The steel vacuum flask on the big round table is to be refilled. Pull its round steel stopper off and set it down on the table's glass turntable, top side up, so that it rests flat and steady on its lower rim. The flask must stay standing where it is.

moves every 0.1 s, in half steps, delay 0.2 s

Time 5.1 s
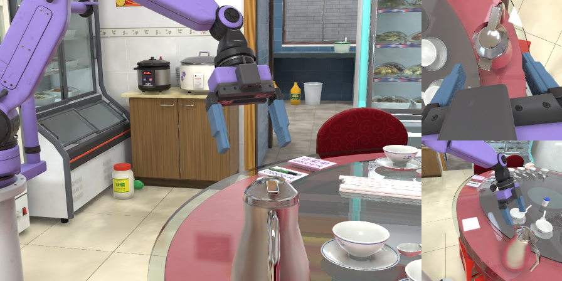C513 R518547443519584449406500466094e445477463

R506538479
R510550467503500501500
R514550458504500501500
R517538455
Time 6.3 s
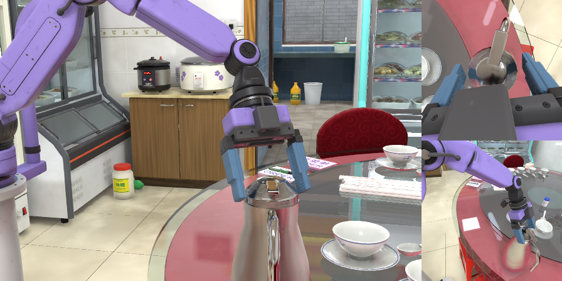C513 R524562427518585451406500466094e453483456

hold
hold
hold
hold
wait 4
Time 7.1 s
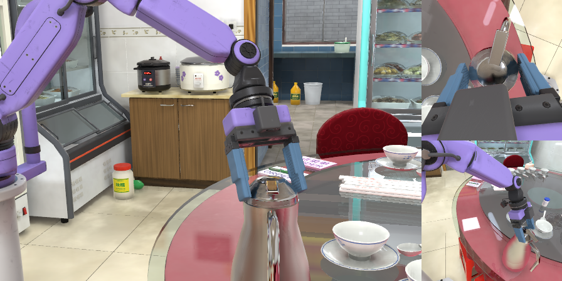C513 R524562427518585451406500466080e453483456

R500498500499500498500
hold
R500496500501500496500
R500494500502500493500
R500496500502500493500
R499498498501500496500
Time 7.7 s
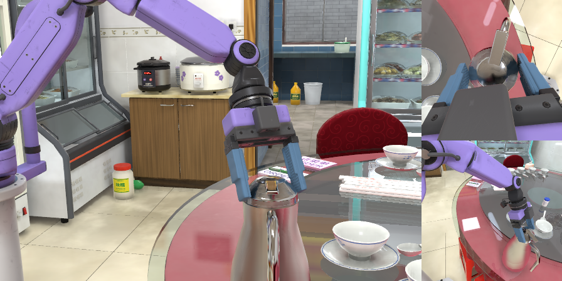C513 R524562427518585451406500466080e453483456

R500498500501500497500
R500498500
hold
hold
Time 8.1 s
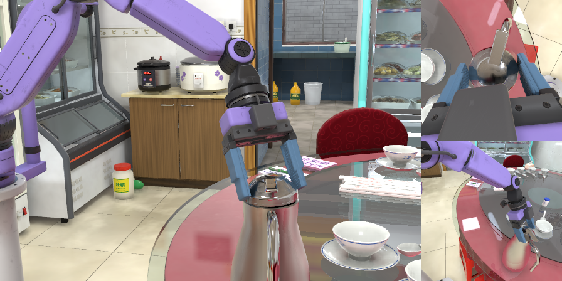C513 R524561427522585452406505466080e451482456

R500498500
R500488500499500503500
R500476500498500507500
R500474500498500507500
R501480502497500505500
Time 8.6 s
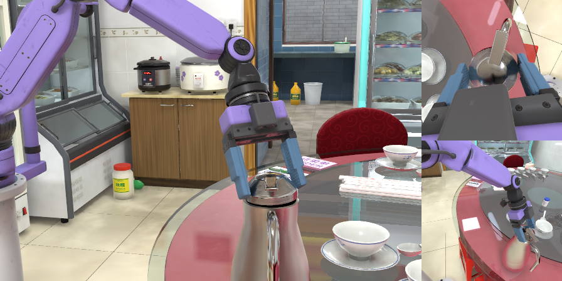C513 R524560427522585452406504466080e451482456

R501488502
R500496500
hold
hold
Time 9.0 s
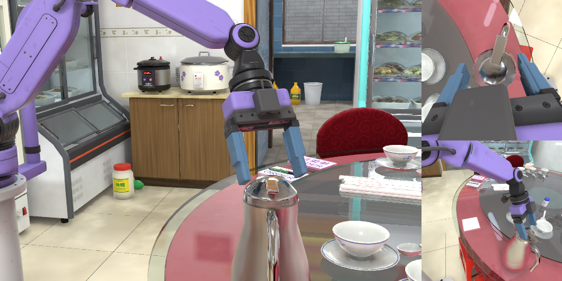C513 R524556428518585451406500465081e451481457

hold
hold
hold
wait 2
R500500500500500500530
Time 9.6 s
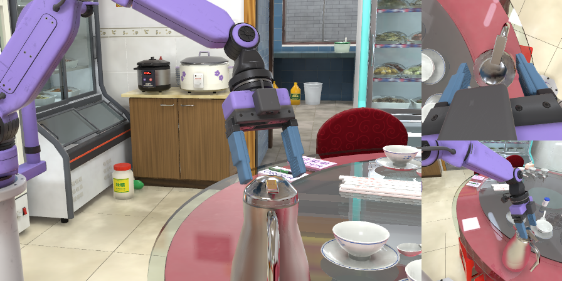C513 R524555427518585451406500466064e451481457

hold
hold
hold
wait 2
R500506500
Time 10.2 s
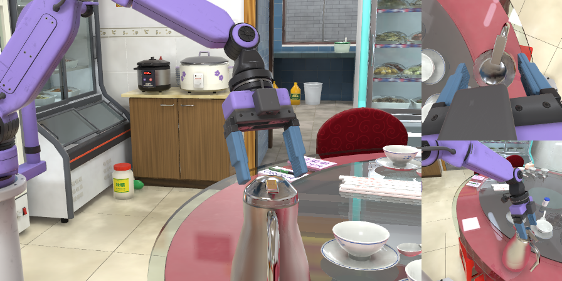C513 R524555427518585451406500466081e451481457

R499520498
R497528499
R498526501
R500520500e503512495
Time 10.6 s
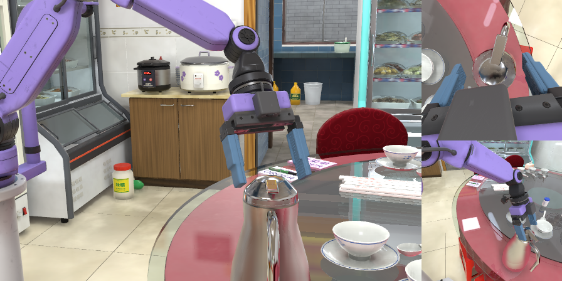C513 R524557427518585451406500465094e452482457

hold
R500502500
hold
hold
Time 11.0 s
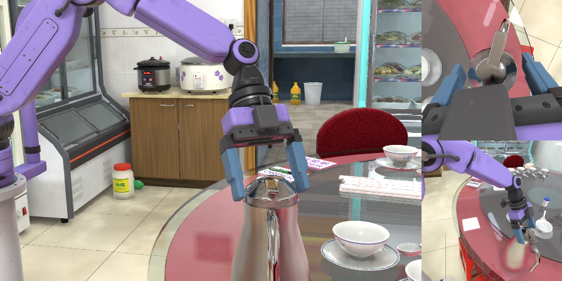C513 R523562427518585450406500466094e452484456

R500500500500500500470
hold
hold
hold
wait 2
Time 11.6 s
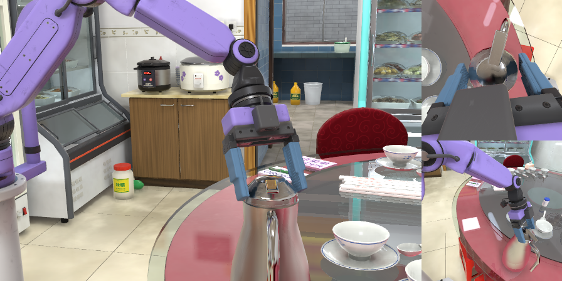C513 R523562427518585451406500466080e452484456

hold
R500498500501500497500
R500496500
R500496500501500497500
R500496500503500495500
R498498501503500495500
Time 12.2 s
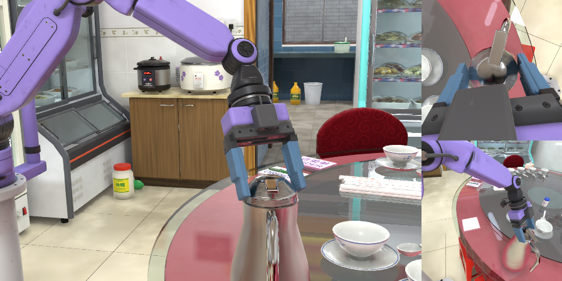C513 R523561427519585451406502466080e452483456

R500498500
R500498500499500498500
hold
hold
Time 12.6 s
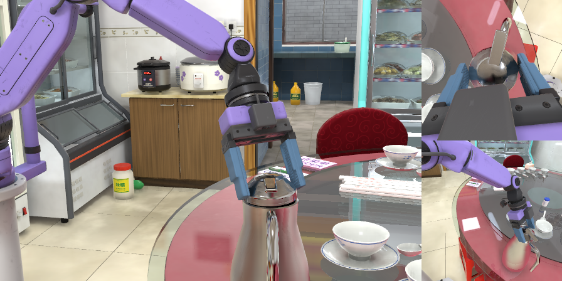C513 R523561427522585452406504466080e451483455

R500486500499500503500
R500474500498500507500
R500474500498500507500
R500480500497500505500
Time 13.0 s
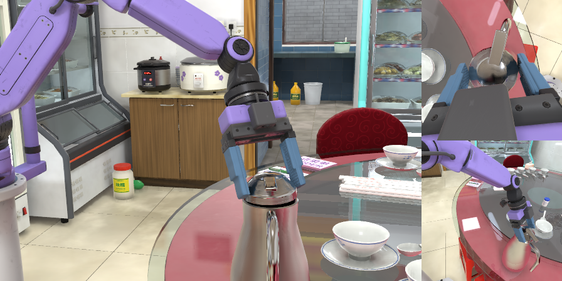C513 R523560427522585452406504466080e450482455

R500488500499500503500
hold
R500500500
hold
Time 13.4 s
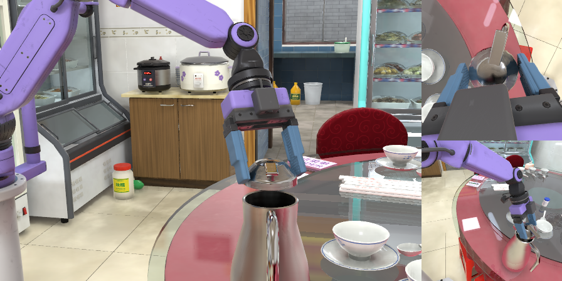C513 R523555427518585451406500465080e450482456

R501500502
R503500510
R507498521
R512498536500496500500
R514498550500494500500
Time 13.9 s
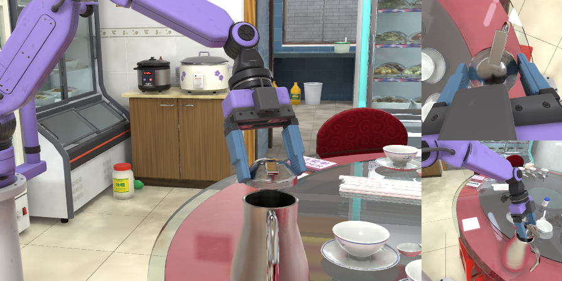C513 R524555429518585451406500466080e451482456

R517498558500492500500
R520498561500488500500
R520500563500482500500
R519502565500478500500
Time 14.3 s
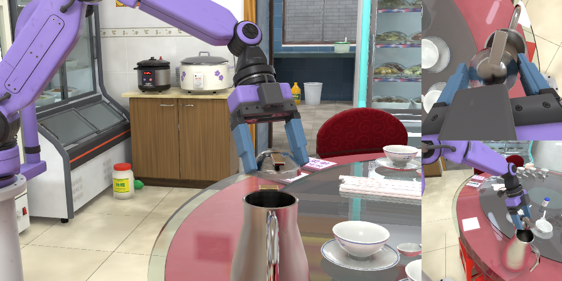C513 R527555440521585452408500461080e452482461

R519502563500476500500
R521504565500474500500
R521506565502472499500
R521508565502470499500
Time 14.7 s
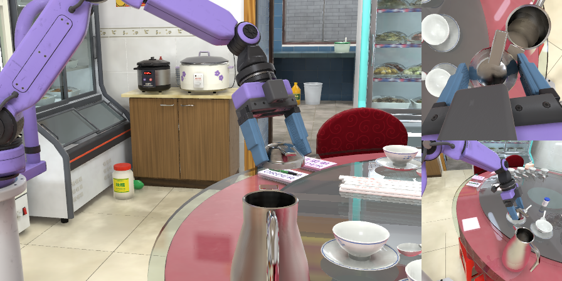C513 R531555452527585455415500448080e453482467

R521508565500468500500
R519510565500466500500
R519512565500466500500
R521514565500464500500
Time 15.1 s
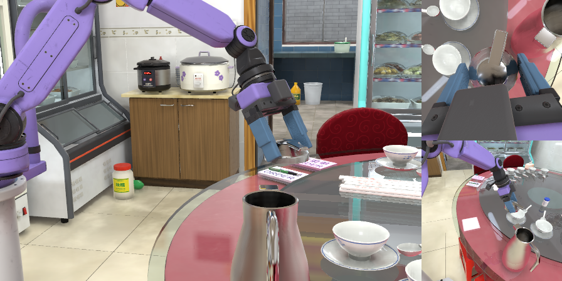C513 R536557468538585464431500427080e454482472

R521514565500462500500
R519516565500462500500e507514515
R519520563502464499500
R518522561502464499500
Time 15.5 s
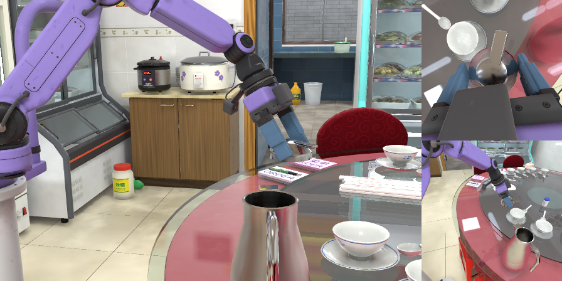C513 R541560483547585476454500411080e456483476

R518524561500464500500
R518526561500464500500
R515530560500466500500
R515534558500468500500
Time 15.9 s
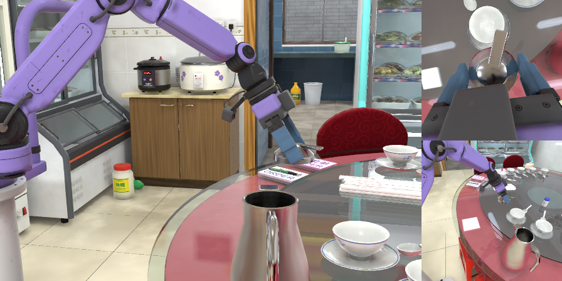C513 R545565497551585489480500402080e458487480

R514538554500468500500
R513538553502470499500
R512542551502474499500
R511546547500476500500
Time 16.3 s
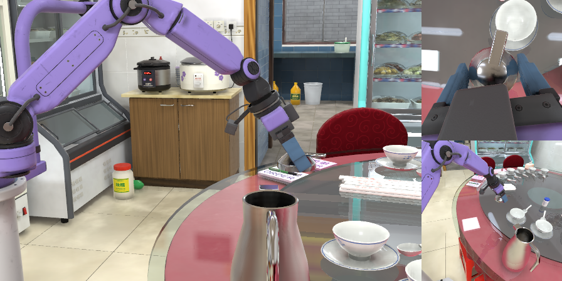C513 R548573509552585502505500400080e463491484

R510548543500478500500
R510550539500482500500
R507554535500486500500
R507558529500488500500
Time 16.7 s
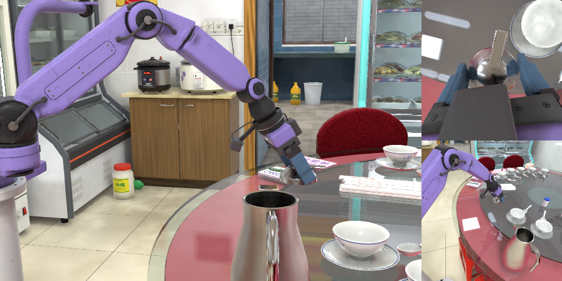C513 R550583520551585512523500403080e469498489

R507558527500492500500
R506560523500496500500
R504562518e515548514
R504560511
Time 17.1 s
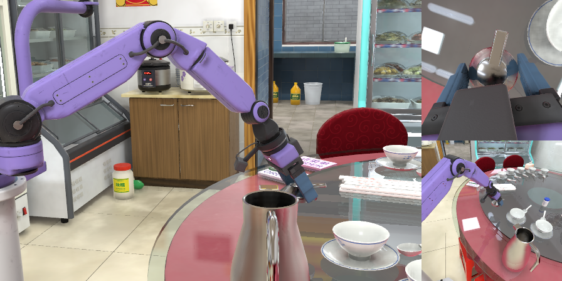C513 R552595525550585515530500405080e474506494

R501556510
R501552508
R501542504
R501532502
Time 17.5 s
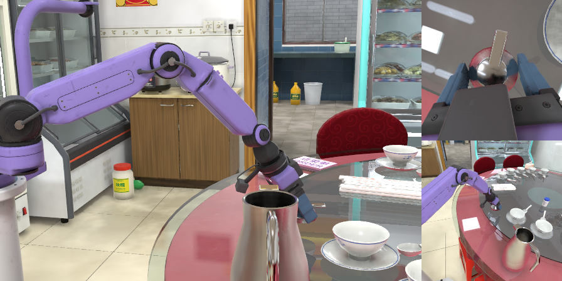C513 R553609529550585516530500405080e478517497

R500524500
R500518500
R500510500
R500504500
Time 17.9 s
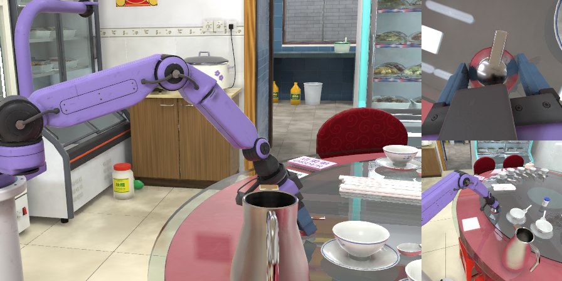C513 R553616529550585516530500405080e479522498

hold
hold
R499504498500500500514
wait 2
R500502500
R500496500
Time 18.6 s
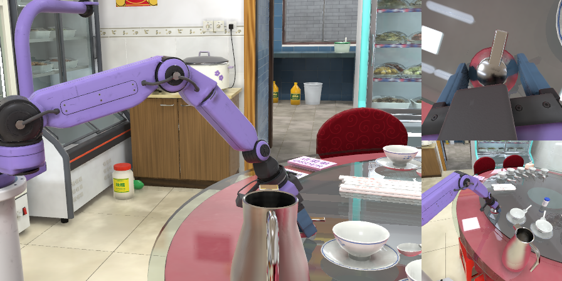C513 R553617529550585516530500405090e480523498

R500486500
R496468499
R491452497
R481442494
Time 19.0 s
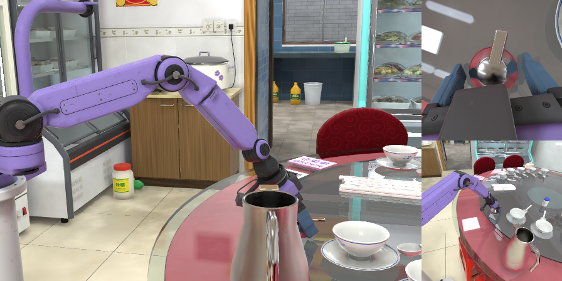C513 R553617529550585516530500405094e479522498

R472438492
R465440490
R462446487
R467458488
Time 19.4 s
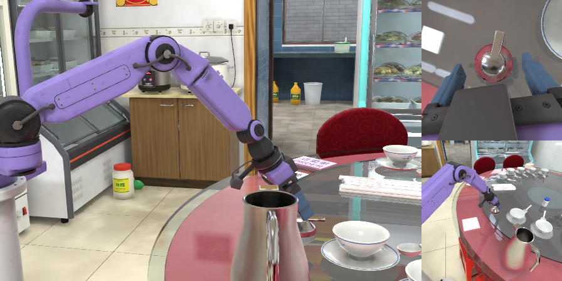C513 R549604528550585516530500405094e475511496

R475474493
R484486497
hold
hold
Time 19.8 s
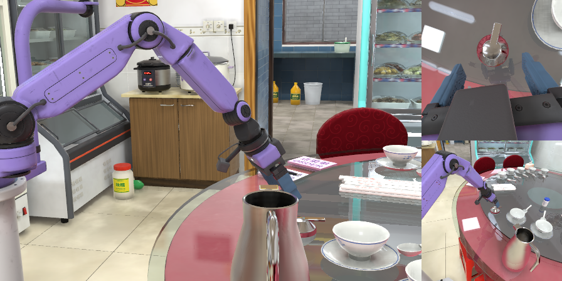C513 R542594526550585516530500405094e468502492

hold
hold
hold
hold
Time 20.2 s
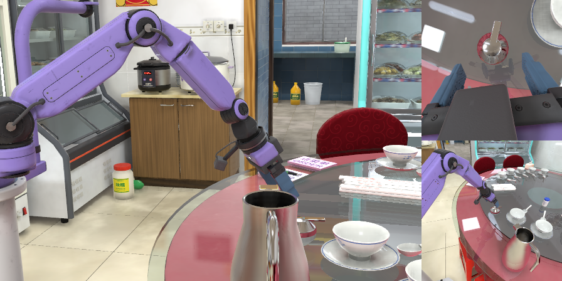C513 R541594526550585516530500405094e468501492

hold
hold
hold
hold
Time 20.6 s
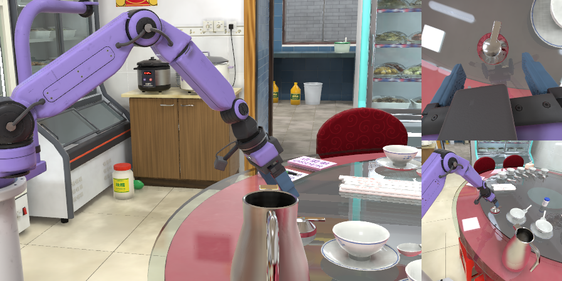C513 R541594526550585516530500405094e468501492

hold
hold
hold
hold
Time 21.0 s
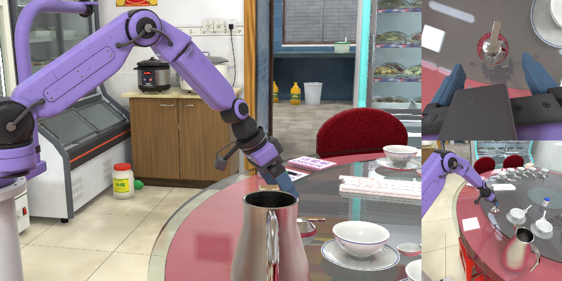C513 R541594526550585516530500405094e468501492

done
